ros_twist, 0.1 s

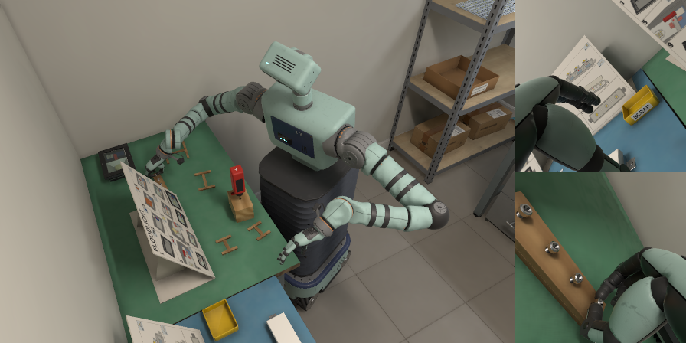R 452 -469 10, -2 -20 -98, 94 -33 5, 0, tips 15 29 90, 15 48 91, 5 36 59. L 463 267 149, 43 -12 -89, -86 23 -45, 81, tips 13 10 103, 18 -89 104, 3 -89 105. Base. Camera 985 637 1165, -51 -48 -71, -66 75 -4

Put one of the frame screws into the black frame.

right_twist: {linear: {x: -0.004, y: -0.001, z: 0.041}, angular: {x: 0.00, y: 0.00, z: 0.04}}
right_gripper: {position: 0.000}
right_thumb: {thumb_x: 0.000, thumb_y: 0.000, thumb_z: 0.000}
right_index: {index_x: 0.000, index_y: 0.000, index_z: 0.000}
right_middle: {middle_x: 0.001, middle_y: 0.011, middle_z: -0.010}
left_twist: {linear: {x: 0.000, y: 0.000, z: 0.000}, angular: {x: 0.00, y: 0.00, z: 0.00}}
left_gripper: {position: 0.081}
left_thumb: {thumb_x: 0.000, thumb_y: 0.000, thumb_z: 0.000}
left_index: {index_x: 0.000, index_y: 0.000, index_z: 0.000}
left_middle: {middle_x: 0.000, middle_y: 0.000, middle_z: 0.000}
cmd_vel: {linear: {x: 0.000, y: 0.000}, angular: {z: 0.00}}
